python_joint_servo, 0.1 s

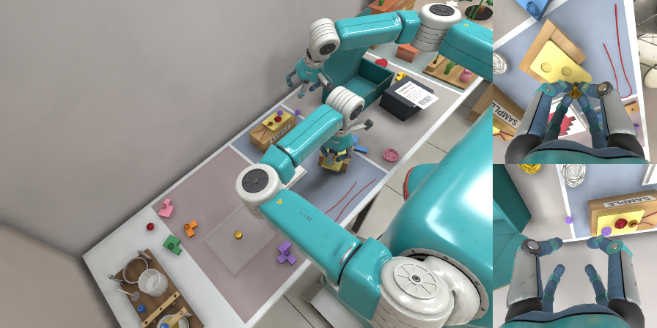R joints 85 34 -66 78 71 -87 23, 591 -115 164, 33 -2 -94, 76 60 25, 52, tips 0 -33 123, 33 0 123, 0 33 123, -33 0 123. L joints 78 20 -67 100 -101 97 -68, 366 -6 94, 0 0 -100, -94 -33 0, 14, tips 0 15 123, 14 0 123, 0 -13 123, -14 0 124. Torso joints 454. Base. Camera 110 453 822, 48 -30 -82, -67 -74 -12
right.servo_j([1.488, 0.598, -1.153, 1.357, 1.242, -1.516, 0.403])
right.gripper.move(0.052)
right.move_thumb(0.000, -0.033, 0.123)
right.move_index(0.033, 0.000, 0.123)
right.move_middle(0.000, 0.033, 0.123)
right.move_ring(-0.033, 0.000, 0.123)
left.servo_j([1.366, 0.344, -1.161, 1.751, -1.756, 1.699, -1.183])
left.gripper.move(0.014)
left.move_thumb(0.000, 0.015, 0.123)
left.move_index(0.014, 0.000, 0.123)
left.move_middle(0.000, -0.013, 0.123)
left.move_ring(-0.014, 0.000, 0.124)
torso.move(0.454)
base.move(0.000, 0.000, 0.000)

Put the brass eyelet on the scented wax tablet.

right.servo_j([1.436, 0.562, -1.208, 1.322, 1.164, -1.478, 0.400])
left.gripper.move(0.000)
left.move_thumb(0.000, 0.010, 0.121)
left.move_index(0.005, 0.000, 0.119)
left.move_middle(0.000, -0.006, 0.120)
left.move_ring(-0.006, 0.000, 0.120)
